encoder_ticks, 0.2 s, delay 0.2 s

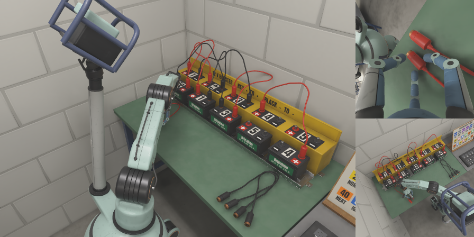R joints -43 50 55 13 101 32, 305 415 36, -63 -13 -76, 74 16 -65, 44, tips 0 -30 147, 26 15 147, -26 15 147. Torso joints 126. Base. Camera -265 -626 949, 45 65 -61, 80 -60 -5
1556,2618,2675,2194,3194,2408,44,0,-30,147,26,15,147,-26,15,147,126,0,0,2048

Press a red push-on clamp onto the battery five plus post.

1556,2622,2696,2193,3167,2402,20,0,-17,147,16,9,146,-14,8,147,126,0,0,2048
